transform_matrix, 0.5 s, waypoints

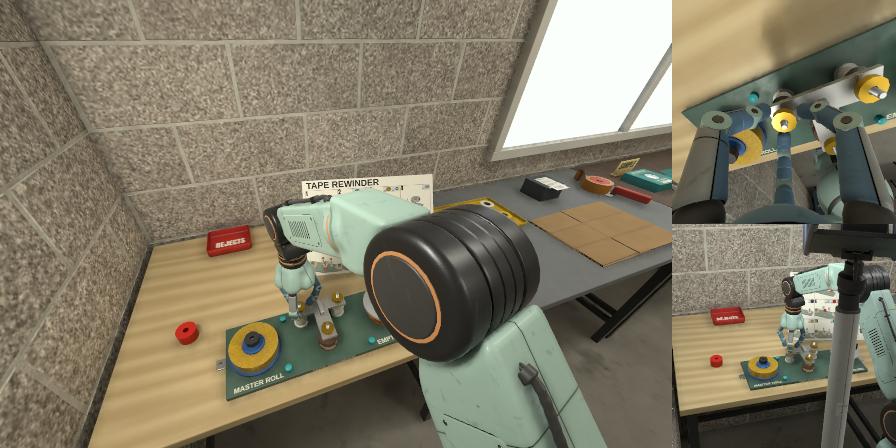R 484 270 75, -1 0 -100, -60 -80 1, 35, tips 0 -26 146, 22 13 146, -22 13 147. Base. Camera 65 205 619, 81 -5 -58, -6 -100 0
matrix: 0.800 -0.600 -0.008 0.484 -0.600 -0.800 -0.005 0.270 -0.004 0.009 -1.000 0.075; gripper: 0.035; thumb: 0.000 -0.026 0.146; index: 0.022 0.013 0.146; middle: -0.022 0.013 0.147
base: 0.000 0.000 0.000

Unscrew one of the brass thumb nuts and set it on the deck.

matrix: 0.856 -0.517 -0.008 0.484 -0.517 -0.856 -0.005 0.270 -0.005 0.008 -1.000 0.075; gripper: 0.025; thumb: 0.000 -0.019 0.146; index: 0.016 0.009 0.146; middle: -0.021 0.012 0.146
